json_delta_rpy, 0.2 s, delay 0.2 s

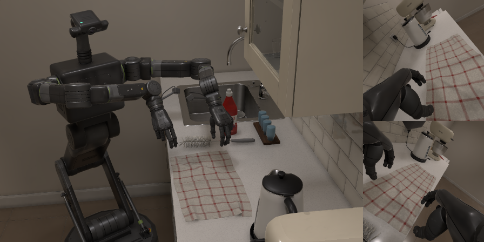R 471 144 1015, 6 15 -99, 95 -30 1, 58, tips 15 10 124, 24 83 125, 6 84 125, -10 40 66, -21 39 59. L 586 303 1017, 0 -5 -100, -100 9 -1, 58, tips 15 -10 124, 23 -83 125, 6 -83 125, -10 -40 66, -21 -39 59. Base. Camera 1801 -654 1875, -75 48 -45, 56 83 -4

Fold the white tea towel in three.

{"right": {"grip": 0.61}, "left": {"position": {"x": -1.0, "y": 7.3, "z": -1.0}, "rotation": {"roll": -0.2, "pitch": -0.1, "yaw": -0.5}, "grip": 0.61}}
